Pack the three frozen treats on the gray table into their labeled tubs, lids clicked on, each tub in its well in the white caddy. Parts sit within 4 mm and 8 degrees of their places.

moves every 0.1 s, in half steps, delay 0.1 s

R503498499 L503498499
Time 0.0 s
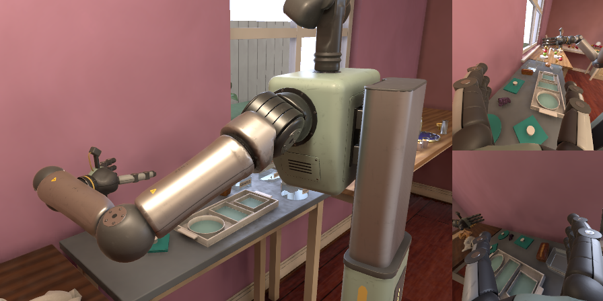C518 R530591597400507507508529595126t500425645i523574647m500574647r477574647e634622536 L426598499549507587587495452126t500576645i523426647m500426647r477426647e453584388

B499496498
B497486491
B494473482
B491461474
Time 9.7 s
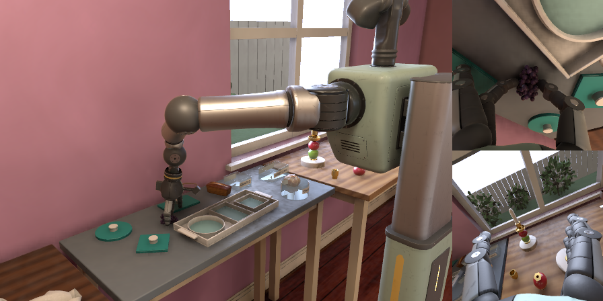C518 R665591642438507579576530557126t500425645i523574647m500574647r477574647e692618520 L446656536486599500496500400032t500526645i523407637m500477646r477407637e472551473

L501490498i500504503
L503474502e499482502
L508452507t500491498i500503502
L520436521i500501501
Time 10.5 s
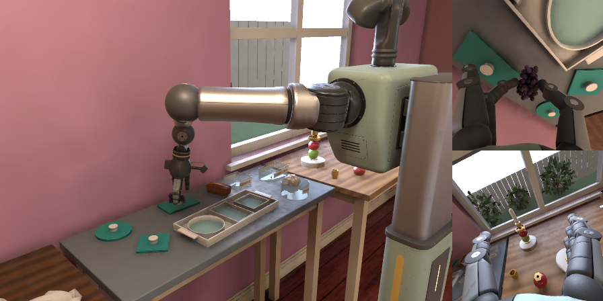C518 R665591642439507579576529557126t500425645i523574647m500574647r477574647e692618520 L456638549486599501496500400031t500526645i523412641m500477646r477412641e472542481

L569482579499526497500e513472576
L567490574498538496500
L562494571499546497500
L558498566499550497500
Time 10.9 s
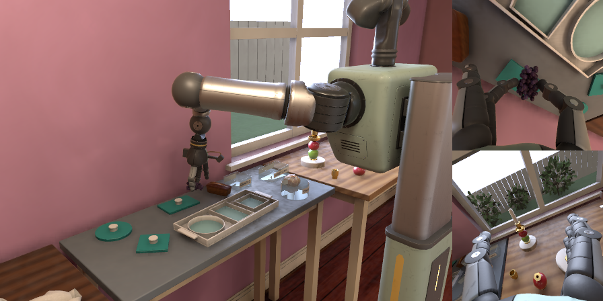C518 R665591642439507579576530557126t500425645i523574647m500574647r477574647e692618520 L470635566489599503470499405031t500526645i523412641m500477646r477412641e475538497

L554498561499550497500
L552498557500550496500
L548498555502550497500e521492550
L548498555503550499500
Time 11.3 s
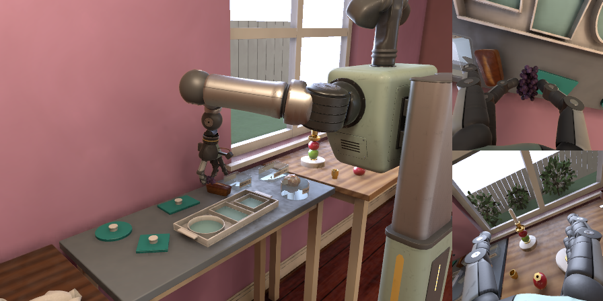C518 R665591642439507579576530557126t500425645i523574647m500574647r477574647e692618520 L481635580493600506437500423031t500526645i523412641m500477646r477412641e479537508

L548498555503550499500
L549500553503550499500
L548500555502550501500
L548502555502548501500
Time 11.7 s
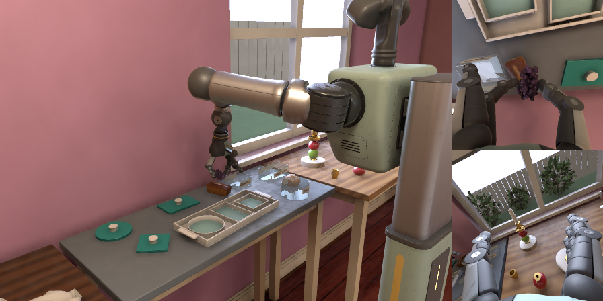C518 R665591642439507579576530557126t500425645i523574647m500574647r477574647e692618520 L492635593496599509412501452031t500526645i523412641m500477646r477412641e484537519

L552502560504548500500
L557506565504548500500
L562512568503548502500
L553516558503538502500
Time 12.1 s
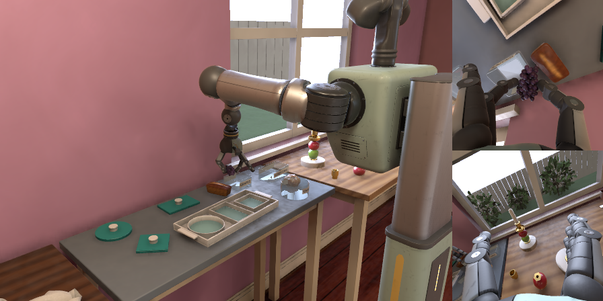C518 R665591642439507579576530557126t500425645i523574647m500574647r477574647e692618520 L504637608499599512401501487031t500526645i523412641m500477646r477412641e493538531

L532520536504520500500
L514518516503508499500
L503510502
L501502498
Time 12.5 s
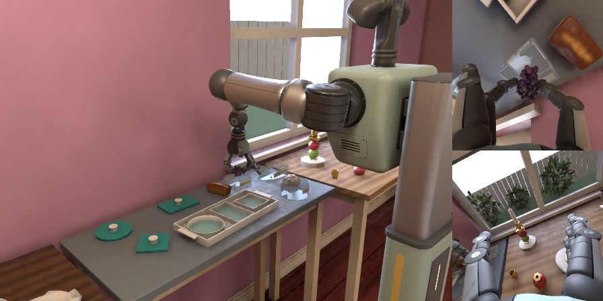C518 R665591642438507579576530557126t500425645i523574647m500574647r477574647e692618520 L508641613500599514400501497031t500526645i523412641m500477646r477412641e497541536

hold
hold
hold
hold
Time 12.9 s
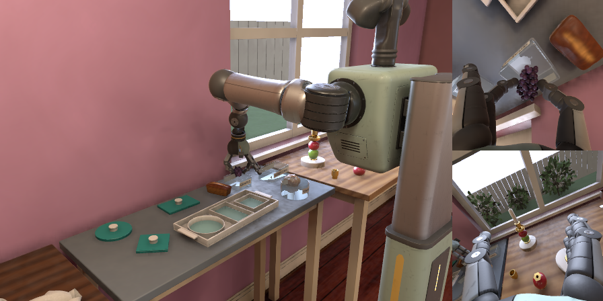C518 R665591642438507579576530557126t500425645i523574647m500574647r477574647e692618520 L508641613500599514400501497031t500526645i523412641m500477646r477412641e497541536

hold
hold
L498498496
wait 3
L499508497500502500500
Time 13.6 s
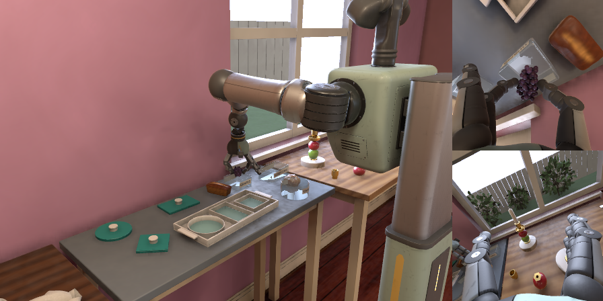C518 R665591642438507579576530557126t500425645i523574647m500574647r477574647e692618520 L508641613500599514400501497031t500526645i523412641m500477646r477412641e497541536

L497518498
L497528498
L497532498
L498534499
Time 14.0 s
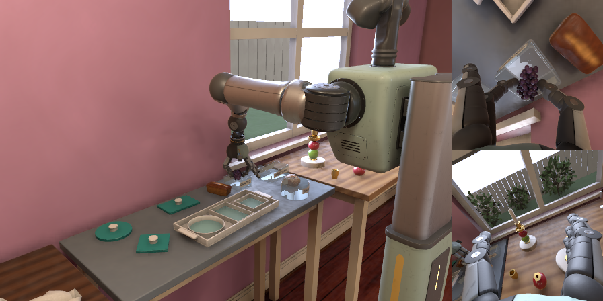C518 R665591642438507579576530557126t500425645i523574647m500574647r477574647e692618520 L508647613500599514400501498031t500526645i523412641m500477646r477412641e497544537

L498532499502500501500
L499524497
L499514497
hold
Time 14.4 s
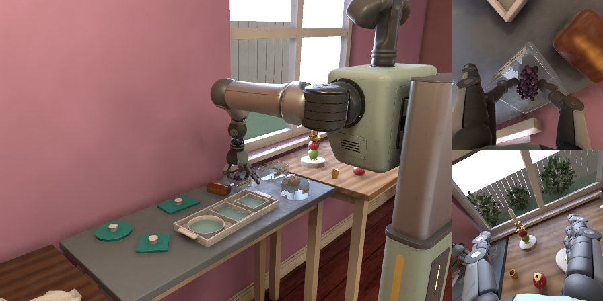C518 R665591642438507579576530557126t500425645i523574647m500574647r477574647e692618520 L507653614500599514400500498031t500526645i523412641m500477646r477412641e498548538

hold
L499498497
hold
Lt500494498m500509497r500499499
L499500497t500498499i500499500m500503499r500499500
Lt500501500m500499500
Lr500499499
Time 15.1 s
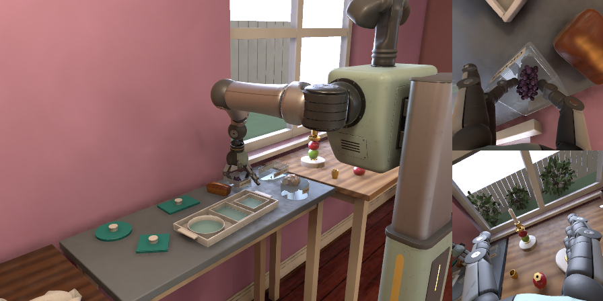C518 R665591642438507579576530557126t500425645i523574647m500574647r477574647e692618520 L507653614500599514400500498033t500527645i523413641m500476646r477413641e498549538

Lt500501500
L501496498t500501500i500501501m500499500
L501494498t500502500i500502502
L501492498i500501501m500498500
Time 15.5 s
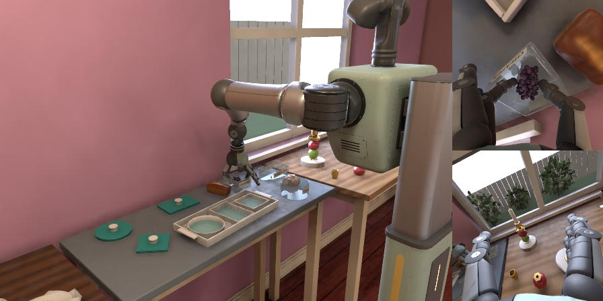C518 R665591642438507579576530557126t500425645i523574647m500574647r477574647e692618520 L507653614500599514400500498036t500528645i523412641m500474647r477413641e498548538

L500494496m500499500
L500496496t500499500i500496498m500499500r500497498
Lt500499500i500493495m500499500r500494496
Lt500499500r500492494
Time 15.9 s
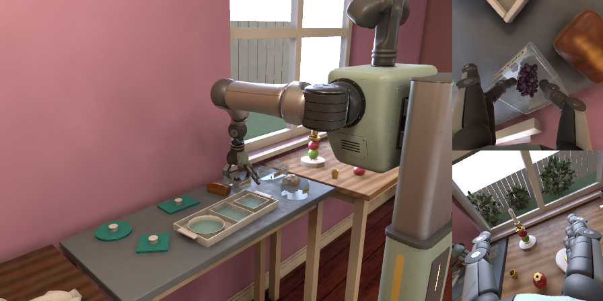C518 R665591642438507579576530557126t500425645i523574647m500574647r477574647e692618520 L507652614500599514400500498038t500529645i523412641m500473647r477411640e498548537

Lt500501500i500492494r500490493
Lt500499500i500488490m500502500r500490492
L502494501t500495500m500505500
L502490504m500505500r500496496
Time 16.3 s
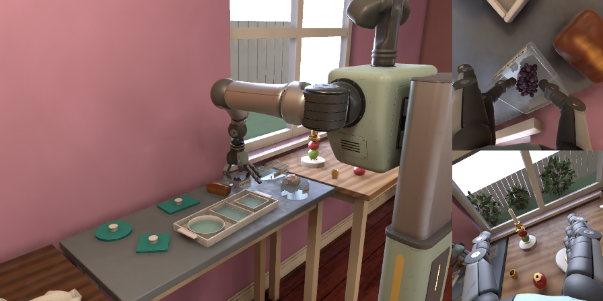C518 R665591642438507579576530557126t500425645i523574647m500574647r477574647e692618520 L507652614500599514400500498037t500528645i523404635m500474647r477400632e498548538

L504488505t500495500m500505500
L504488505500502500500t500495500m500505500
L502490504t500495500m500505500
Lt500495500m500505500
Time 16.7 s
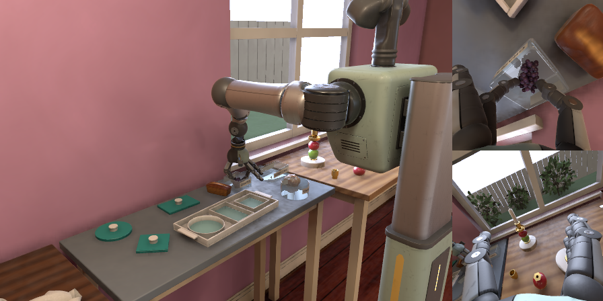C518 R665591642438507579576530557126t500425645i523574647m500574647r477574647e692618520 L508650615500599514400500499025t500523645i523402633m500480647r477398629e499547539

Lt500495500m500505500
L499498497500498500500t500495500m500505500
L499498497500486500500t500498499m500504498
L499498497500476500500t500496498i500498498m500509496r500502502
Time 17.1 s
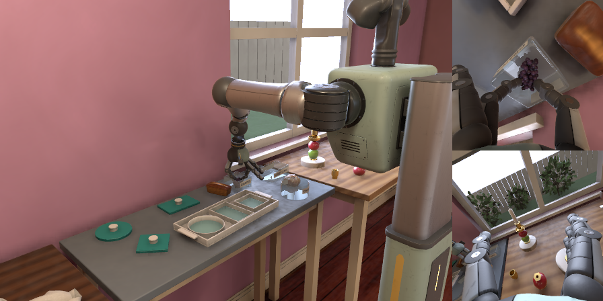C518 R665591642438507579576530557126t500425645i523574647m500574647r477574647e692618520 L508650615500599514400500497018t500519645i523402633m500483647r477398629e499547539

L498498499500468500500i500501500r500504503
L497500498500464500500t500495498i500501501r500505504
L498500496500462500500i500501501m500506499r500505504
L498500496500464500500t500496499m500505499r500504503
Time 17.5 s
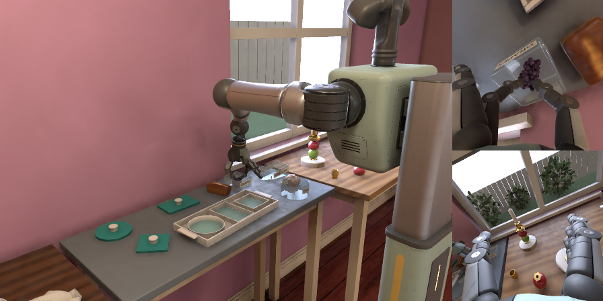C518 R665591642438507579576530557126t500425645i523574647m500574647r477574647e692618520 L508649615496599513404500472011t500517644i523405636m500488645r477402632e499549539

L499500497500464500500r500504503e508506507
L498500496500462500500i500501500r500504503
L498502496500462500500
L498502496500462500500r500504503
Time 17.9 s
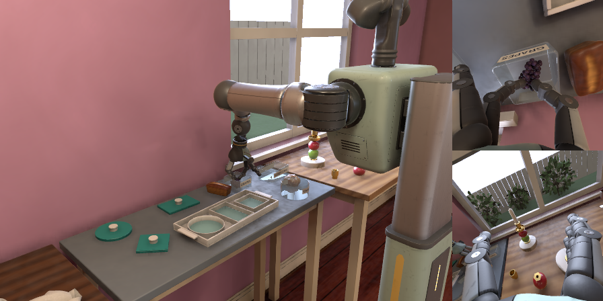C518 R665591642438507579576530557126t500425645i523574647m500574647r477574647e692618520 L507649615493599512415500447008t500515643i523406636m500490645r477406636e500550540

L499502497500464500500i500504503r500504503
L498502496500464500500i500505504r500504503
L499502495500464500500
L499502495500470500500
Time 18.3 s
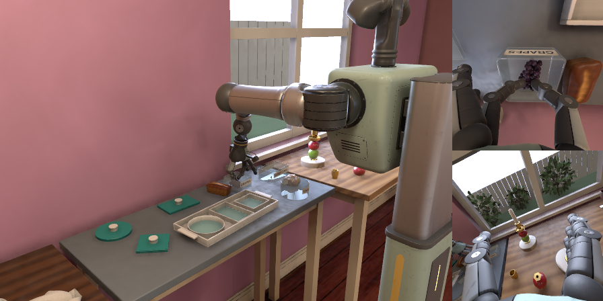C518 R665591642438507579576530557126t500425645i523574647m500574647r477574647e692618520 L507649615490599509434500425008t500515643i523409638m500490645r477410639e502552541

L500502496500480500500i500500499
L499502497500490500500
L499502497500496500500i500500499
hold
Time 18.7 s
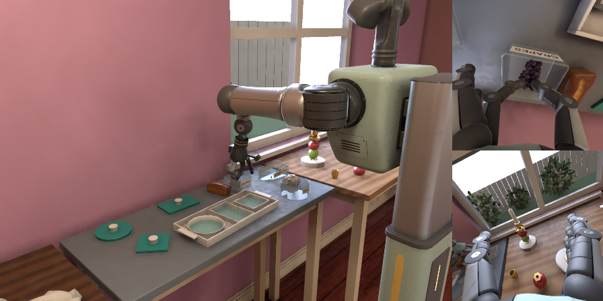C518 R665591642438507579576530557126t500425645i523574647m500574647r477574647e692618520 L507649615488599508444500417008t500515643i523411639m500490645r477411640e503553542

hold
L502502497500500500500
L504502498500498500500
L504500498
L507500497500498500500
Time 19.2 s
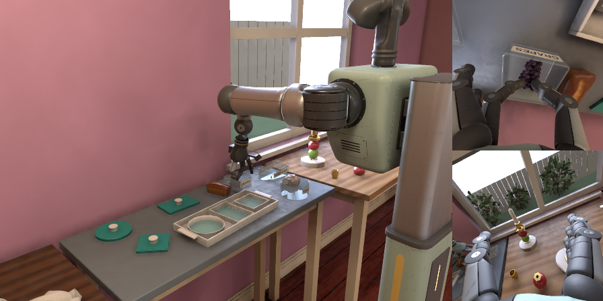C518 R665591642438507579576530557126t500425645i523574647m500574647r477574647e692618520 L507649615488599508445500416007t500515643i523411639m500490645r477411640e503553542

Li500501501
hold
hold
L499484497t500502501i500499500m500497501r500499499
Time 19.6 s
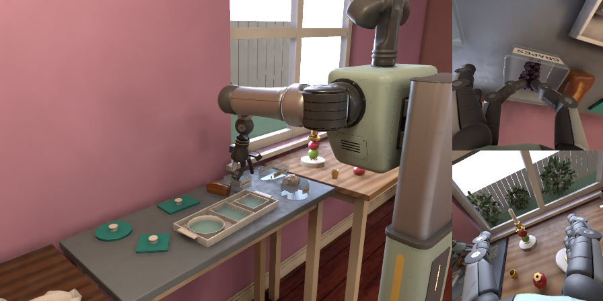C518 R665591642438507579576530557126t500425645i523574647m500574647r477574647e692618520 L508649615488599507446500416006t500515643i523412639m500491644r477411640e503553542

L504466498t500516503i500493496m500482504r500493495e498478499
L522450499501506498500t500532502i500489492m500464503r500488491e499464502
Re499500502 L548446499503514499500t500533501i500489491m500462501r500489492e502458504
L568458499504522500500t500526499i500492493r500492494e510468506
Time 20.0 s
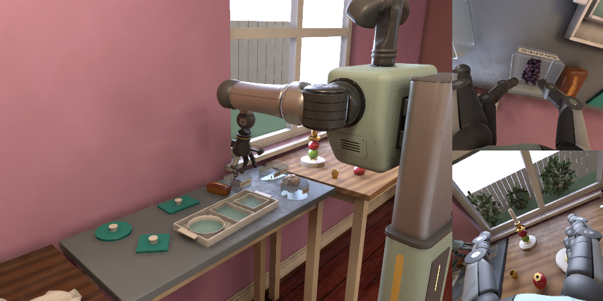C518 R665591642438507579576530557126t500425645i523574647m500574647r477574647e692618520 L513640615489599509442501419057t500538646i523402633m500463648r477402633e503546542

Re500502500 L583478499504530500500e513484510
L584492497504532500500r500498498e513494510
L577494500506532501500
L572500497503534502500
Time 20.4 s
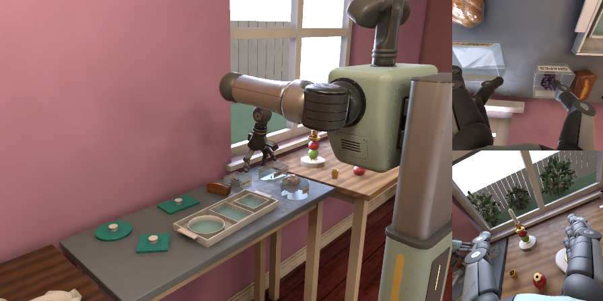C518 R665591642438507579576530557126t500425645i523574647m500574647r477574647e692618520 L530637616490598515425503434084t500552645i523398629m500450647r477398630e505544544

L572496501505534503500
L570498500506532501500
L571500499508532502500
L572504497507532504500
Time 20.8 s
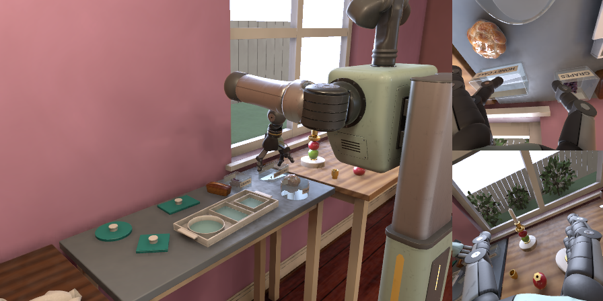C518 R665591642438507579576530557126t500425645i523574647m500574647r477574647e692618520 L546637617493597521411503455085t500552645i523398629m500450647r477397629e509543547

L575506499507532504500
L582512500507532504500e539504524
L580520499506530506500e545504525
L557524499505520503500
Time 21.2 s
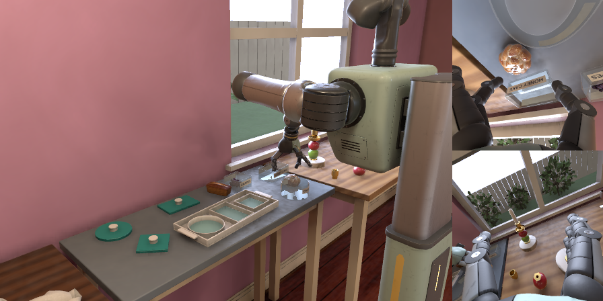C518 R665591642439507579576530557126t500425645i523574647m500574647r477574647e692618520 L563641618494596527402500478085t500552645i523398629m500450647r477397629e518544552

L532522498502510501500
L511514497
L502506497
hold
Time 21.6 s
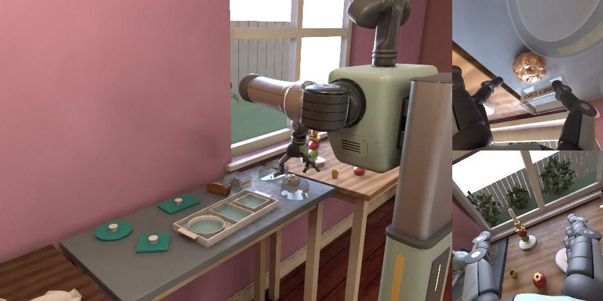C518 R665591642438507579576530557126t500425645i523574647m500574647r477574647e692618520 L568644618495596528402500482085t500552645i523398629m500450647r477397629e521546553

hold
hold
L498510499503502499500t500495500m500504500
L497522501t500493500m500505500
L497530501500502500500t500494500m500505500
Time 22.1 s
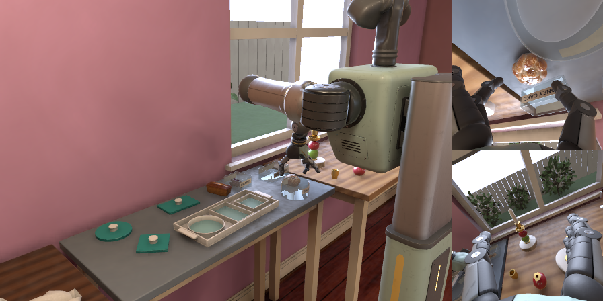C518 R665591642438507579576530557126t500425645i523574647m500574647r477574647e692618520 L568647618495596529401500483079t500549645i523398629m500452647r477397629e520548553

L497534501500502500500t500497500m500505500
L498532499m500505500
L499524497t500499500m500505500
L499512497t500498500m500505500
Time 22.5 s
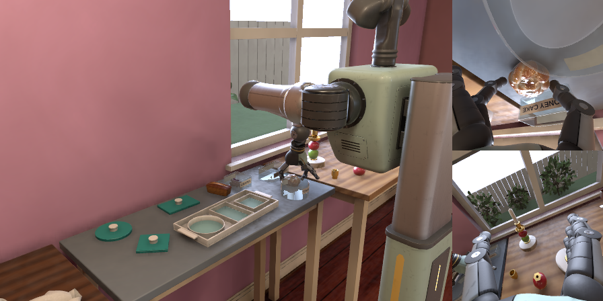C518 R665591642438507579576530557126t500425645i523574647m500574647r477574647e692618520 L567654619496596529401500484071t500547645i523398629m500458647r477397629e521553554

Lt500497500m500505500
Lt500495500m500505500
Lt500498500m500503500
Lt500495500i500503503m500508499r500503503
Lt500492499i500506505m500513498r500506505
Lt500491499m500514498r500506505
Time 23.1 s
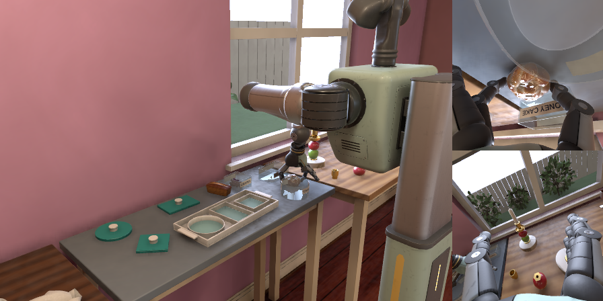C518 R665591642438507579576530557126t500425645i523574647m500574647r477574647e692618520 L567654619496596529401500484066t500545645i523399630m500461646r477398630e521553554

Lt500489499i500506505m500514498r500506505
Li500506505m500514498r500506505
Li500507505r500507505
Li500507505m500514498r500507505
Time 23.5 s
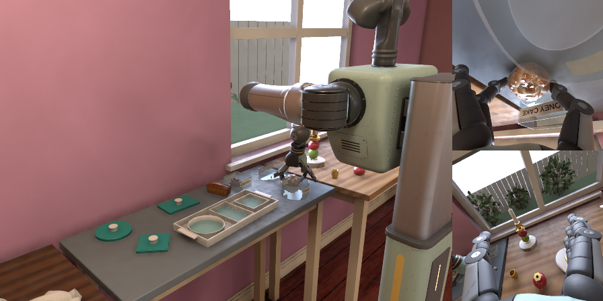C518 R665591642438507579576530557126t500425645i523574647m500574647r477574647e692618520 L567654619496596529401500484063t500543645i523406636m500463646r477406636e521553554

Li500507504r500507504
Li500507504r500507504
L499494497
L499486497i500506503m500512498r500506503
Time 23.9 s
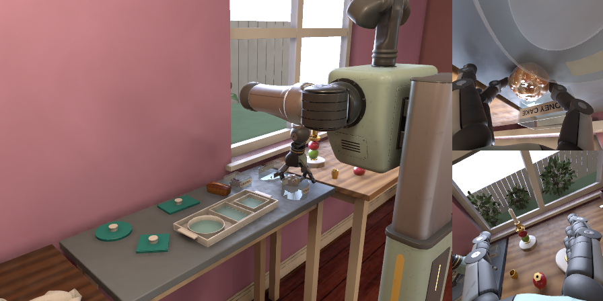C518 R665591642438507579576530557126t500425645i523574647m500574647r477574647e692618520 L567654619496596529401500484060t500542645i523415642m500464646r477414641e521553553

L499468497
L499450497t500489499i500504502m500514498r500505502
L499426495i500504502r500504502e491452495
L497410486500502500500e486438492
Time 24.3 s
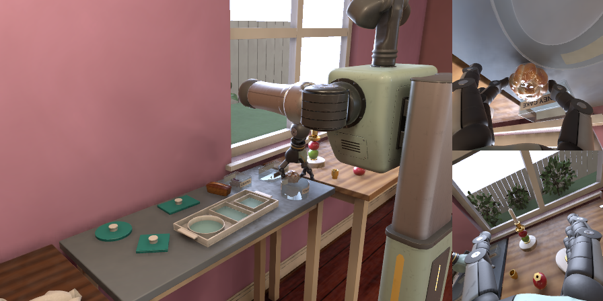C518 R665591642438507579576530557126t500425645i523574647m500574647r477574647e692618520 L567646618496596529401500484059t500541645i523420644m500465646r477420644e519546553

L497410470
L497426451500500500500
L493460428
L490492409
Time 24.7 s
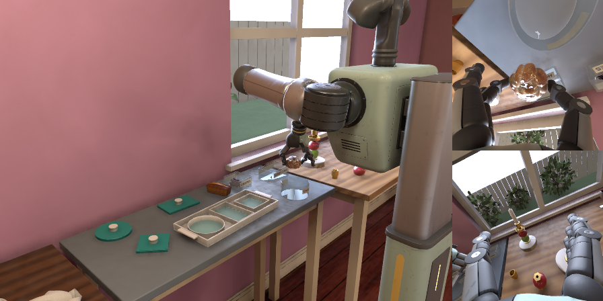C518 R665591642438507579576530557126t500425645i523574647m500574647r477574647e692618520 L567629611496596529401501485057t500541645i523422645m500466646r477422645e513537548

L489516407
L493528416
L497534444
L498530476
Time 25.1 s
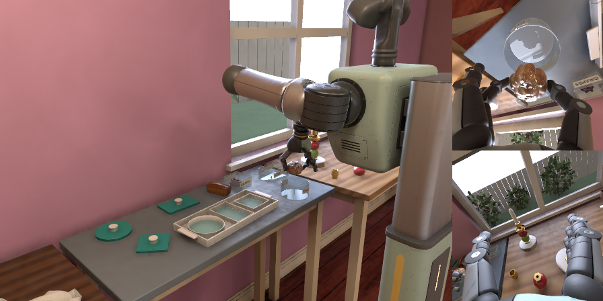C518 R665591642438507579576530557126t500425645i523574647m500574647r477574647e692618520 L565633592496596529401500485056t500540645i523422645m500466646r477422645e506540544

L500518493e503504502
L500510496e500498500
Le498500499
hold
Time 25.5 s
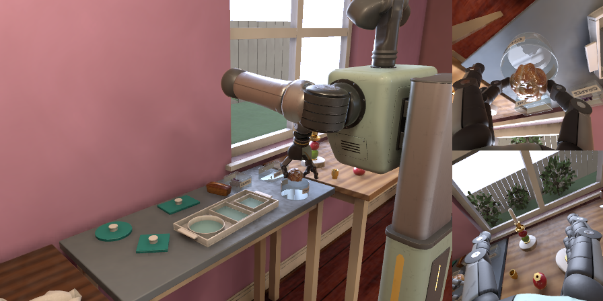C518 R665591643438507579576530557126t500425645i523574647m500574647r477574647e692618520 L565637591496596529401500485056t500540645i523422645m500466646r477422645e506541544

hold
hold
L500506500
L500514500
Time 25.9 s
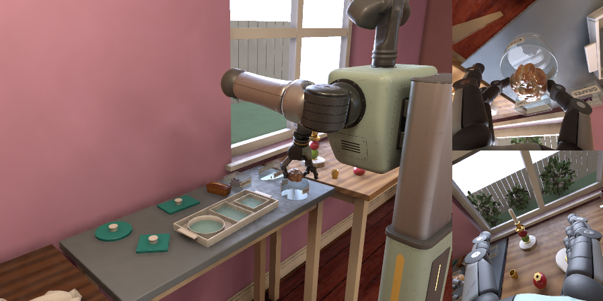C518 R665591642438507579576530557126t500425645i523574647m500574647r477574647e692619521 L565638591496596529401500485056t500540645i523422645m500467646r477422645e506541544

L499522497
L499524497
L501518498
L501512498500498500500
